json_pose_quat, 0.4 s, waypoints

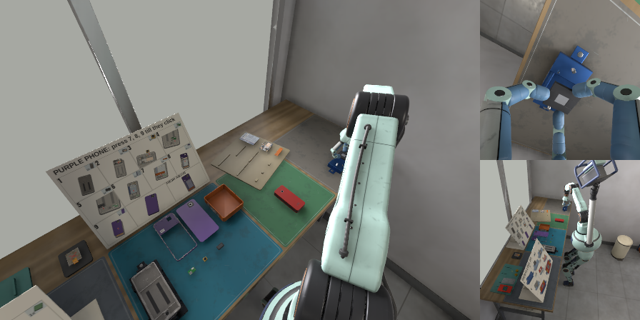R 201 -624 52, -3 1 -100, 100 -2 -3, 39, tips 0 -25 131, 26 12 132, -26 12 132. Base. Camera 31 154 720, 50 -47 -72, -69 -73 0
{"arm": {"position": [0.201, -0.624, 0.052], "rotation": [0.016, -0.713, -0.701, 0.007], "gripper": 0.039, "thumb": [0.000, -0.025, 0.131], "index": [0.026, 0.012, 0.132], "middle": [-0.026, 0.012, 0.132]}, "base": [0.000, 0.000, 0.000]}

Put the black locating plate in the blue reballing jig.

{"arm": {"position": [0.199, -0.626, 0.049], "rotation": [0.018, -0.715, -0.699, 0.007], "gripper": 0.024, "thumb": [0.000, -0.023, 0.130], "index": [0.009, 0.010, 0.124], "middle": [-0.010, 0.011, 0.124]}}
